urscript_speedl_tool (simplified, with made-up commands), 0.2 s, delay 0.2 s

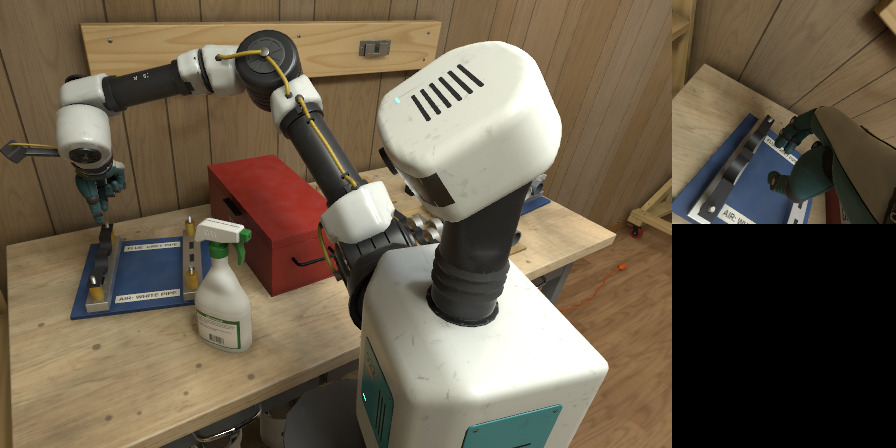R -422 478 750, -1 100 1, -38 -1 93, 30, tips 15 25 124, 24 69 125, 7 69 125, -10 40 66, -22 39 59. Base. Camera 666, 4 53 85, 100 -8 0

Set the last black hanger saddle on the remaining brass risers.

speedl(in_tool([-0.011, -0.031, -0.031, 0.02, 0.00, -0.12]), a=5)
rq_move(175)
set_thumb([0.000, 0.000, 0.000])
set_index([0.000, 0.000, 0.000])
set_middle([0.000, 0.000, 0.000])
set_ring([0.000, 0.000, 0.000])
set_little([0.000, 0.000, 0.000])
set_base([0.000, 0.000, 0.00])
